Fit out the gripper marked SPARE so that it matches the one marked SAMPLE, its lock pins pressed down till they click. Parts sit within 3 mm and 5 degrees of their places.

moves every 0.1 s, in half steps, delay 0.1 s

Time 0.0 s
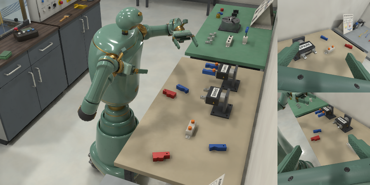C535 R499713609569543558568490427110e432755575 L575728695528528408405495470110e556749808

hold
B500498499
B501492496
R498500498 B502484492
B503476488
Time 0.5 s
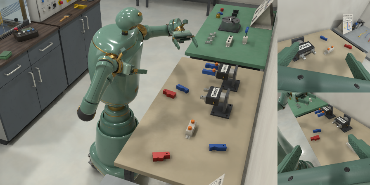C535 R497713606570543557567490426110e429755571 L574728691526528408404495471110e556749803

B504468485
L498498498 B505461482
B506455479
B506451476
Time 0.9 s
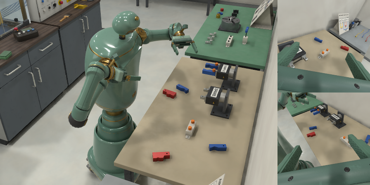C535 R488713588573543554563490423110e419755558 L569728668522528406403495476110e557749782

B506445473
B507442472
B507439471
B507439471
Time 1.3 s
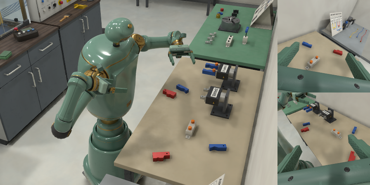C535 R474713565576543548557490418110e405755543 L560728640515528405402495483110e557749758

B507439471
B507440471
B507443472
B506445473
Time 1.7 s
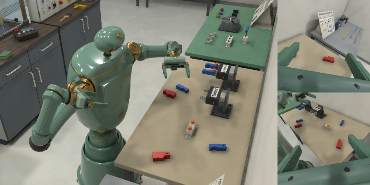C535 R452713536581543541549490413110e379755518 L546728602506528404400495493110e554749716

B506450476
B506455479
B505462482
B504469485
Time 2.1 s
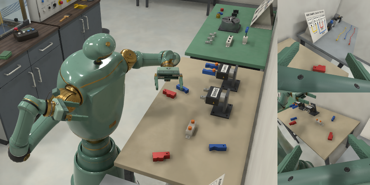C535 R438713519583543536544490411110e366755507 L535728579500528404400495499110e550749696

B503476489
B502484492
hold
hold
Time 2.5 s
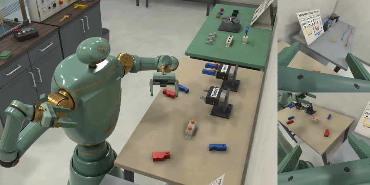C535 R430713511584543533541490409110e356755500 L529728568497528404400495502110e547749682

hold
hold
hold
hold
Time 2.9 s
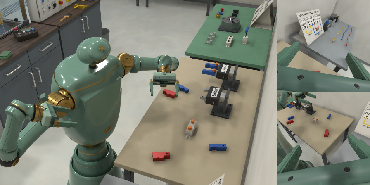C535 R430713512584543533541490409110e356755500 L529728568497528404400495502110e547749682

hold
hold
hold
L520516497504488504497
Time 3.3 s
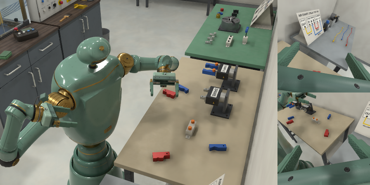C535 R430713512584543533541490409110e356755500 L529728569497528404400495502110e547749682

L542534494508476506491
L560548489510468508500
L572558489513462511494
L580566488515454513500
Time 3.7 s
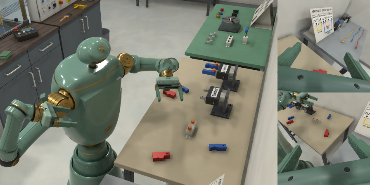C535 R430713512584543533541490409110e356755500 L541738567516536408403490479095e548751680

L586570488515450513494
L588572490515450511500
L588572492517450513493
L586572492517450513500
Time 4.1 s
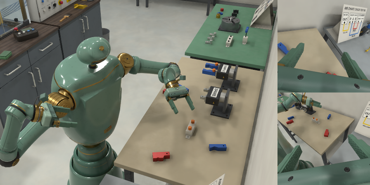C535 R430713512584543533541490409110e356755500 L560753564542548423418485445082e548756672

L586574492517450513494
L584572492517450513500e499528432
L584572492517448513494
L582572494517450513500
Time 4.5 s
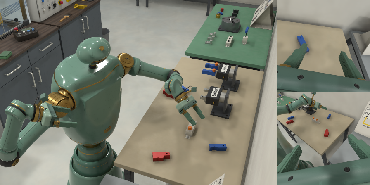C535 R430713512584543533541490409110e356755500 L578769563560561449444486418070e549762658

L582572494517450513494
L582572494517450513500
L578572494517450511494
L574570495515452511500
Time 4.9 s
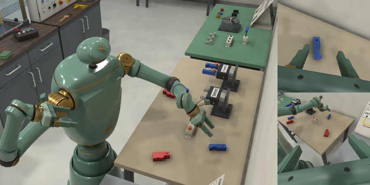C535 R430713512584543533541490409110e356755500 L593783562567571477474493404058e547763646

L566570497515458511500
L546560498508474506500
L528548499502490502500
L512528501500498500500
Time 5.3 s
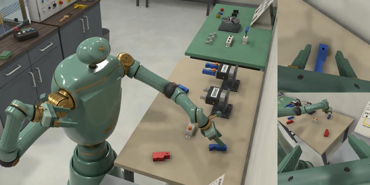C535 R430713512584543533541490409110e356755500 L606798561565576500499500400058e544762629

hold
hold
hold
L502522498
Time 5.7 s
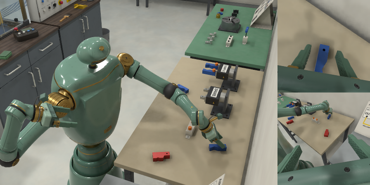C535 R430713512584543533541490409110e356755500 L606799561565576500499500400058e544763629

L504544494500502500496
L504544496
L502528498
L500514500
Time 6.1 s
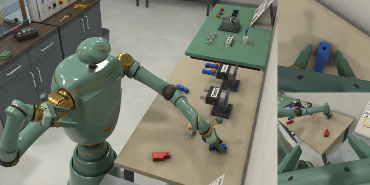C535 R430713512584543533541490409110e356755500 L607807560565576499499500400054e542765627

hold
hold
L500498502500500500460
L500498502500500500460
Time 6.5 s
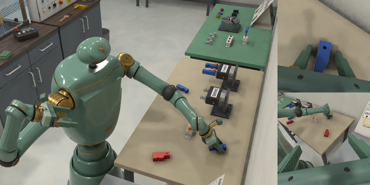C535 R430713512584543533541490409110e356755500 L607808560565576499498500400054e542765627

L500498500500500500460
L498500500500500500490
L498496500500500500490
L500478500500500500490
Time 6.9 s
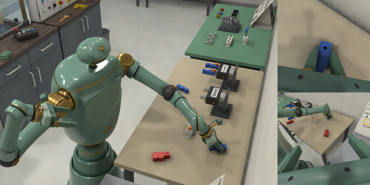C535 R430713512584543533541490409110e356755500 L607808560565576499498500400026e542765627

L500452500
L500426502
L500406502
L498398500
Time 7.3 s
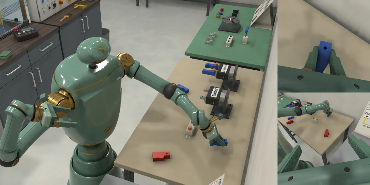C535 R430713512584543533541490409110e356755500 L607797560565576499498500400026e544762628

L500394500
L500396500
L500400500
L498418500
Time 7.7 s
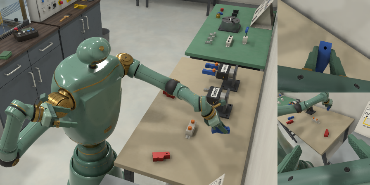C535 R430713512584543533541490409110e356755500 L607772560565576499498500400026e546752625

L498440502
L500466502
hold
hold
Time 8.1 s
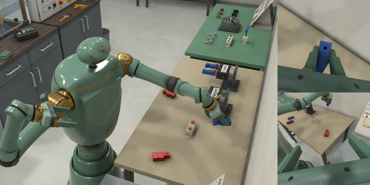C535 R430713512584543533541490409110e356755500 L607764560565576499499500400026e547748624

hold
B498502504
B491509515
B481517530
B472524543
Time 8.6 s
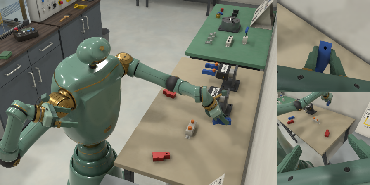C535 R432714513583543535543491410110e358755501 L607765565565576501501501400026e546748628

B467529552
B465530555
B465530554
B471526546
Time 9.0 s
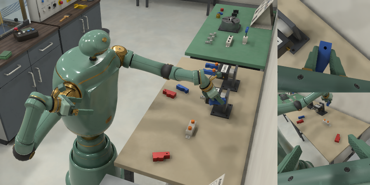C535 R445713537576543548557490418110e376755513 L610765617564576511517500401026e537749673

B478519534
B488511519
hold
hold
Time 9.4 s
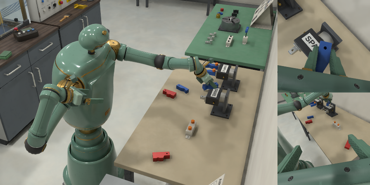C535 R450713550572543554564490424110e381755518 L607764643563576516525500403026e532749688

hold
hold
hold
hold
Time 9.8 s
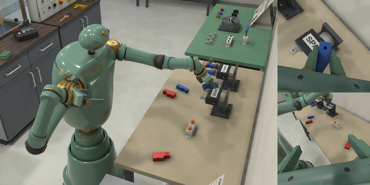C535 R450713549572543554564490424110e381755518 L607764643563576517525500403026e532748688

L498498502500502500500
L491498514500510500500
L481502531500520500500
L470506547500532500500
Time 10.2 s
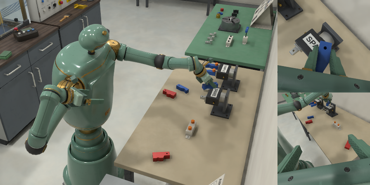C535 R450713549572543554564490423110e381755518 L606764644564576513520500402026e532751694

L461514560500540500500
L457528566500544500500
L455542566500546500500
L457552562500544500500
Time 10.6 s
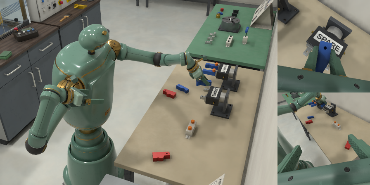C535 R450713549572543554564490424110e381755518 L598769656565575494491500400026e527759720

L460556556500540500500
L470550543500532500500
L477536531500522500500
L487518517500512500500
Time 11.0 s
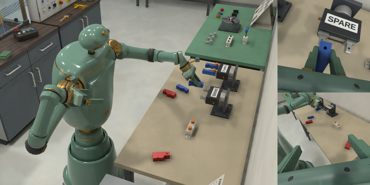C535 R450713549572543554564490423110e381755518 L591780667562575477465500406026e517762738

hold
hold
hold
hold
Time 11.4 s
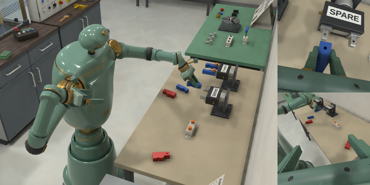C535 R450713549572543554564490423110e381755518 L590782668561575475462500407026e516762739

hold
hold
L498498502
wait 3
L508514500500502502500
L514528499
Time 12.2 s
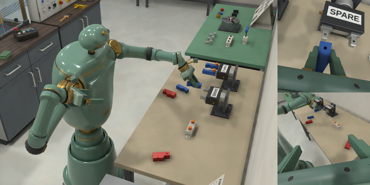C535 R450713549572543554564490423110e381755518 L590783669560576475462500408026e516762739

L512528497500502500500
L508520500
L508510500
L512502495
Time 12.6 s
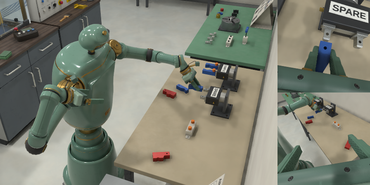C535 R450713549572543554564490423110e381755518 L593788668560576474461500408026e516764738

L516498493
L518498491
L520498491
L524498491
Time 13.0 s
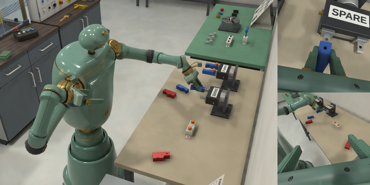C535 R450713549572543554564490423110e381755518 L597788666560576474461500408026e518764734

L526498489
L522498489
L514498493
hold
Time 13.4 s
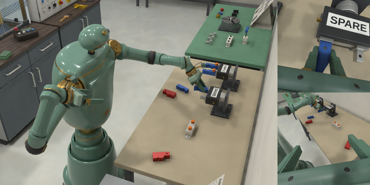C535 R450713549572543554564490423110e381755518 L600788665559576475461500408026e520764730

hold
hold
L506498500500500500518
hold
hold
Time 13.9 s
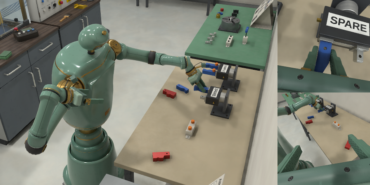C535 R450713549572543554564490423110e381755518 L601788664559577475461500408044e521764729

hold
L492488502
L482470507
L475456515500492500500
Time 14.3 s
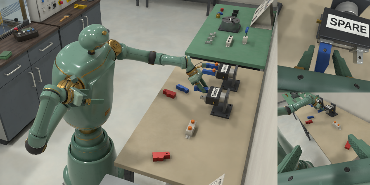C535 R450713549572543554564490423110e381755518 L601787664559576475461500408044e520764730

L469448525498476500504
L471456529498462500503
L479472529498452502500
L485488529498448502500
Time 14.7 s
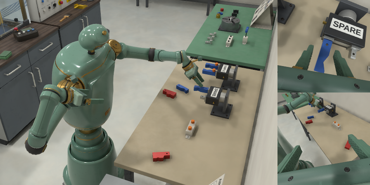C535 R450713549572543554564490423110e381755518 L595777670564576486479499402047e521760733

L485498529500446502500e511506473
L485500529500444502500
L483504527498444502506
L483506527498446502504
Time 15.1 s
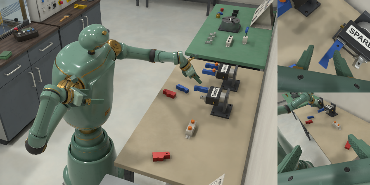C535 R450713549572543554564490423110e381755518 L592776676564576510519498402050e523761728

L481510529500446504500
L481510529500444504500e515490473
L481512525500446502500e517470485
L481512525500446502500e520448495
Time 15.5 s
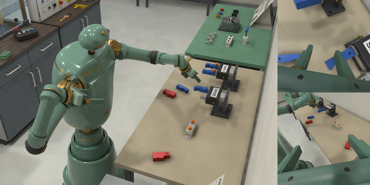C535 R450713549572543554564490423110e381755518 L588778681554577533556497417051e526758723

L479514527498446502500e522432499
L477514525498446502503e520426497
L475514525498446504500e518426491
L477512525498446504503e514430489
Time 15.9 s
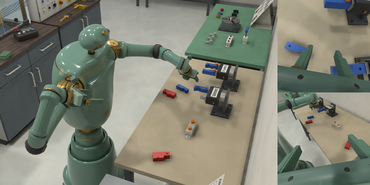C535 R450713549572543554564490423110e381755518 L584781686539578549580497441052e529747723

L475514523498444502500e511438483
L475516521498444502500e509444480
L475516519498446502500e507452480
L477516519498448502500
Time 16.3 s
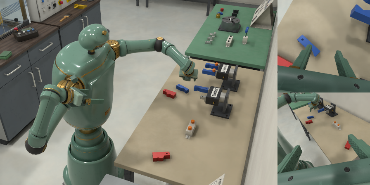C535 R450713549572543554564490423110e381755518 L578784692513578561598498483055e532731719

L477514519498448502500
L477516519498446502503
L477518517498448502500
L477520515498448502500
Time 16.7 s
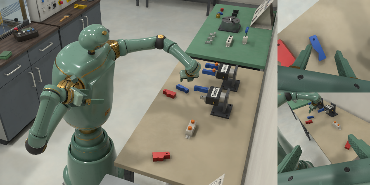C535 R450713549572543554564490423110e381755518 L573788696488579560598498522055e533728716

L477522515498446502500
L477524515498446502500
L479526515498450502500
L481534515498462500500
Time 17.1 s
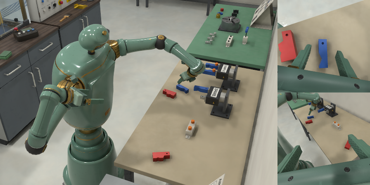C535 R450713549572543554564490423110e381755518 L569792699468580551584499554058e533729715

L483542515500478500500
L489536513
L494518504
L498504500
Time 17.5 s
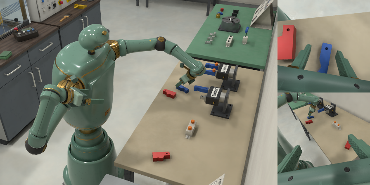C535 R450713549572543554564490423110e381755518 L566800702458580544572500569058e532733717

hold
hold
L502518508500502500500
L505534514500504500496
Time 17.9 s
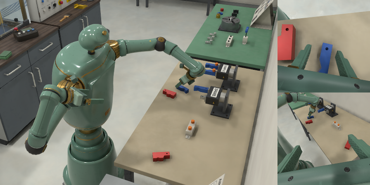C535 R450713549572543554564490423110e381755518 L566802702459580544573500569058e532734717

L503534512
L500524506
hold
L500502500
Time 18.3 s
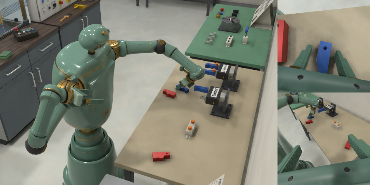C535 R450713549572543554564490423110e381755518 L566807704459579545574500568054e532738717

hold
L498500500500500500460
L498500500500500500460
L500500500500500500460
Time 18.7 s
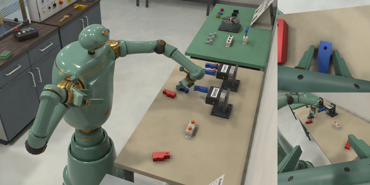C535 R450713549572543554564490423110e381755518 L566808704459580545574500568028e532738717

L500498500500500500490
L500496500500500500490
L500484500500500500490
L498470500
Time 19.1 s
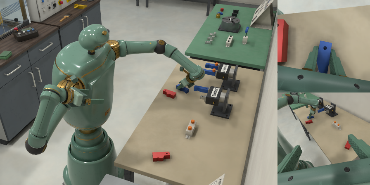C535 R450713549572543554564490423110e381755518 L566806704459580545574500568026e532737717

L498454500
L498446502
L500450502
L500460500
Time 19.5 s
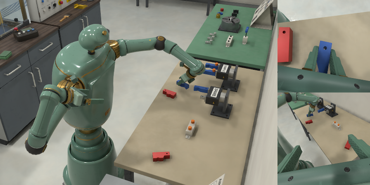C535 R450713549572543554564490423110e381755518 L566798704459580544574500568026e532732719

L500478500500500500500
hold
L498498500
hold
L500496498500502500500
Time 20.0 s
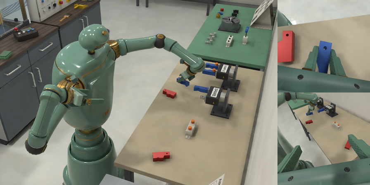C535 R450713549572543554564490423110e381755518 L566794704459580545574500568026e532729720

L502488494500510500500
L505474488500522500500
L507460482500536500500
L511452477500544500500
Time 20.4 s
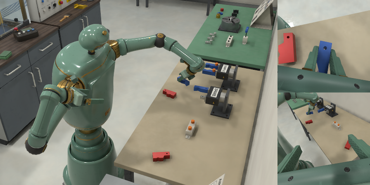C535 R450713549572543554564490423110e381755518 L567790702465580549581500559026e532727719

L513452473500550498500
L513460471500552500500e500472490
L513468471500552500500e500478492
L515474469500552500500e500486494
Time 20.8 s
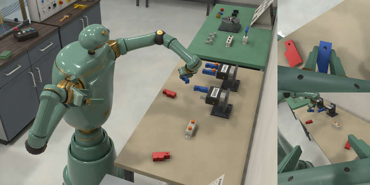C535 R450713549572543554564490423110e381755518 L570780695488580559598500520026e532721717

L515480469500552500500e498496502
L515484467500554498500
L515488467500552498500
L515490467500552500500
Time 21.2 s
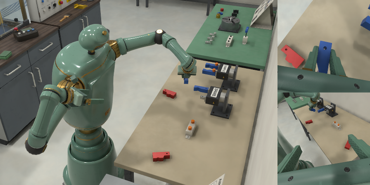C535 R450713549572543554564490423110e381755518 L574777688512580559598500481026e532721718

L515492467500552500500
L512494465498552498500
L512494463498554498500
L514494463500554500500
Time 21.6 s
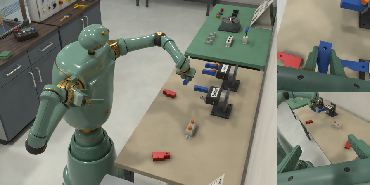C535 R450713549572543554564490423110e381755518 L577776680533580550583500445026e531727720

L514496463500552500500
L512498463500552498500
L510498463500554498500
L510500463500552498500e493542516
